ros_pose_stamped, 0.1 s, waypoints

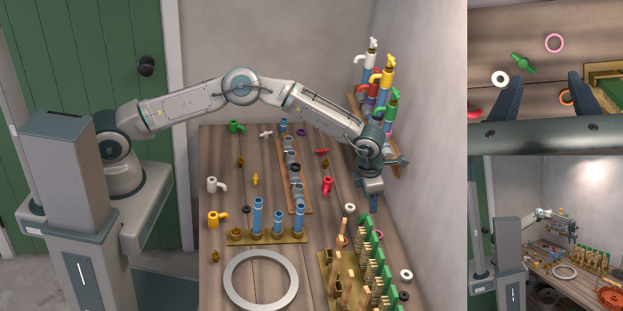R 167 -716 892, 5 -18 -98, -96 -28 0, 51. Base. Camera -893 -564 1898, 75 17 -64, 23 -97 1
pose: {position: {x: 0.1672, y: -0.7158, z: 0.8921}, orientation: {x: 0.798, y: -0.596, z: 0.075, w: 0.058}}
gripper: {position: 0.0512}
base: {forward: 0.0000, left: 0.0000, turn_left: 0.000}

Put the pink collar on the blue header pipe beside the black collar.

pose: {position: {x: 0.1565, y: -0.7535, z: 0.8193}, orientation: {x: 0.797, y: -0.595, z: 0.080, w: 0.061}}
